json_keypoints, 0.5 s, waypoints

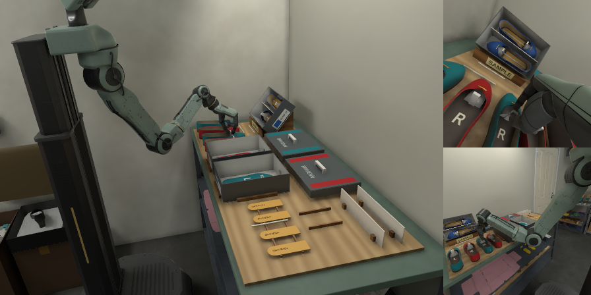R 594 364 76, 6 0 -100, 100 -7 5, 3, tips 19 40 149, 21 73 151, 8 50 85, -13 49 78. Base. Camera 333 -1349 767, 11 90 -41, 99 -15 -7
{"arm": {"points": [587.7, 363.8, 195.6, 582.7, 365.0, 75.2, 606.0, 363.5, 76.4], "thumb": [19.2, 39.5, 148.8], "index": [21.0, 73.4, 150.8], "middle": [8.2, 50.5, 85.0], "ring": [-13.1, 48.6, 78.0]}, "base": [0.0, 0.0, 0.000]}

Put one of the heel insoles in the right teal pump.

{"arm": {"points": [587.7, 363.9, 214.3, 582.7, 365.1, 93.8, 605.9, 363.6, 95.1], "thumb": [19.2, 39.3, 148.8], "index": [20.9, 73.3, 149.8], "middle": [8.3, 51.7, 88.8], "ring": [-13.1, 48.7, 79.1]}, "base": [-0.1, 0.0, 0.000]}
